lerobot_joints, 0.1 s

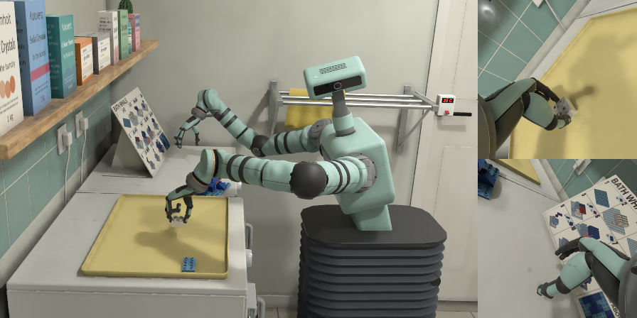R joints 65 48 17 72 99 -129 16, 640 -413 927, -1 0 -100, 86 51 -1, 64, tips 13 1 104, 18 78 105, 3 78 105. L joints 101 84 -79 104 93 -67 66, 620 284 905, 0 0 -100, -100 8 0, 15, tips 13 -20 104, 13 -59 105, 5 -37 54. Torso joints 126. Base. Camera 497 1696 1527, -3 -95 -30, -100 2 4
{"right_j1.pos": 65.4, "right_j2.pos": 47.9, "right_j3.pos": 17.1, "right_j4.pos": 72.4, "right_j5.pos": 98.7, "right_j6.pos": -129.2, "right_j7.pos": 16.3, "right_grip.pos": 80, "right_thumb_x.pos": 13.0, "right_thumb_y.pos": 0.8, "right_thumb_z.pos": 104.1, "right_index_x.pos": 18.1, "right_index_y.pos": 77.5, "right_index_z.pos": 105.5, "right_middle_x.pos": 3.3, "right_middle_y.pos": 77.6, "right_middle_z.pos": 105.2, "left_j1.pos": 100.9, "left_j2.pos": 83.7, "left_j3.pos": -79.4, "left_j4.pos": 104.4, "left_j5.pos": 93.1, "left_j6.pos": -66.8, "left_j7.pos": 65.7, "left_grip.pos": 19, "left_thumb_x.pos": 12.7, "left_thumb_y.pos": -19.9, "left_thumb_z.pos": 104.2, "left_index_x.pos": 13.0, "left_index_y.pos": -58.6, "left_index_z.pos": 104.9, "left_middle_x.pos": 5.4, "left_middle_y.pos": -37.0, "left_middle_z.pos": 54.1, "t1.pos": 125.7, "forward.pos": 0.0, "left.pos": 0.0, "turn_left.pos": 0.0}

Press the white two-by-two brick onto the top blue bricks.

{"right_j1.pos": 65.4, "right_j2.pos": 47.9, "right_j3.pos": 17.1, "right_j4.pos": 72.2, "right_j5.pos": 98.5, "right_j6.pos": -129.2, "right_j7.pos": 16.1, "right_grip.pos": 80, "right_thumb_x.pos": 12.3, "right_thumb_y.pos": 0.3, "right_thumb_z.pos": 103.9, "right_index_x.pos": 18.1, "right_index_y.pos": 77.5, "right_index_z.pos": 105.5, "right_middle_x.pos": 3.3, "right_middle_y.pos": 77.4, "right_middle_z.pos": 105.2, "left_j1.pos": 106.9, "left_j2.pos": 81.1, "left_j3.pos": -78.8, "left_j4.pos": 105.5, "left_j5.pos": 98.0, "left_j6.pos": -73.4, "left_j7.pos": 69.3, "left_grip.pos": 0, "left_thumb_x.pos": 13.7, "left_thumb_y.pos": -33.9, "left_thumb_z.pos": 100.5, "left_index_x.pos": 14.8, "left_index_y.pos": -43.9, "left_index_z.pos": 101.0, "left_middle_x.pos": 5.4, "left_middle_y.pos": -37.0, "left_middle_z.pos": 54.0, "t1.pos": 125.4, "forward.pos": 0.0, "left.pos": -0.1, "turn_left.pos": 0.0}
